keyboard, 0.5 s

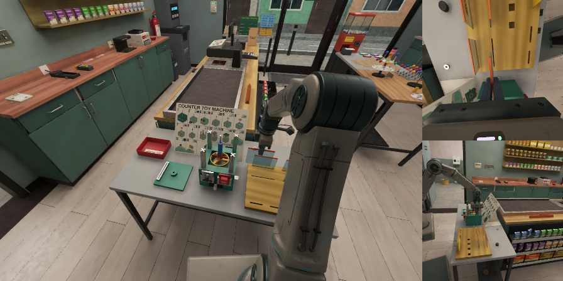R 228 555 549, 0 100 1, -22 1 -98, 3. Base. Head -1 41. Camera 734, 0 66 75, 100 0 0

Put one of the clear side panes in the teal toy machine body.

> a75 r86 w25 k1 x3
